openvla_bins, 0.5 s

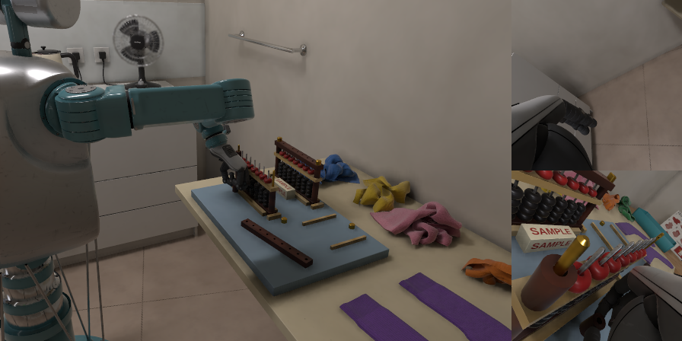R -62 56 1192, -4 91 40, 75 29 -59, 4, tips 18 32 106, 18 60 107, 6 43 69. L -663 -38 1412, -12 95 29, -60 17 -79, 96, tips 15 12 123, 21 -106 124, 4 -106 125. Base. Camera 1385, 4 -91 -40

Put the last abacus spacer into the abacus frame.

136 78 100 131 83 108 0 128 128 128 128 127 128 128 128 124 128 128 128 128 128 128 255 128 128 128 128 128 128 128 128 128 128 128 128
